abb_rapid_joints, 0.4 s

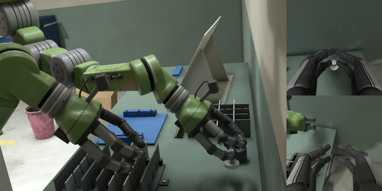R joints 23 -20 85 63 59 -107 96, 599 -305 167, 69 16 -71, 23 -97 0, 17, tips 18 -16 146, 18 17 146, -18 17 146, -18 -17 146. L joints -31 42 31 26 -4 -65 138, 774 -127 89, 74 -8 -67, -11 -99 0, 0, tips 18 8 146, 18 -5 146, -18 -13 147, -18 13 147. Torso joints 641. Base. Camera 798 -843 469, -27 91 -32, 96 25 -12
T_ROB_R: MoveAbsJ [23.1,-20.4,84.9,62.9,59.0,-107.4,96.0], vmax, fine, tool0;
T_ROB_R: g_MoveTo 17.1;
T_ROB_R: Set_thumb [18.4,-16.4,146.2];
T_ROB_R: Set_index [18.4,16.7,146.1];
T_ROB_R: Set_middle [-18.4,16.7,146.1];
T_ROB_R: Set_ring [-18.4,-16.7,146.1];
T_ROB_L: MoveAbsJ [-31.0,41.6,31.2,26.4,-4.4,-65.5,138.0], vmax, fine, tool0;
T_ROB_L: g_MoveTo 0.0;
T_ROB_L: Set_thumb [18.4,7.5,146.0];
T_ROB_L: Set_index [18.4,-5.4,146.2];
T_ROB_L: Set_middle [-18.4,-13.0,146.6];
T_ROB_L: Set_ring [-18.4,13.3,146.5];
Set_torso [640.8];
Set_base [0.0,0.0,0.0];

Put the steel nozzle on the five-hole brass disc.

T_ROB_R: g_MoveTo 17.4;
T_ROB_R: Set_thumb [18.4,-16.6,146.2];
T_ROB_R: Set_index [18.4,17.0,146.2];
T_ROB_R: Set_middle [-18.4,17.0,146.2];
T_ROB_R: Set_ring [-18.4,-17.0,146.2];
T_ROB_L: MoveAbsJ [-32.5,44.8,38.8,25.8,-1.6,-79.7,144.1], vmax, fine, tool0;
T_ROB_L: Set_thumb [18.4,5.1,144.9];
T_ROB_L: Set_index [18.4,-1.4,144.8];
T_ROB_L: Set_middle [-18.4,-7.4,144.8];
T_ROB_L: Set_ring [-18.4,8.3,144.6];
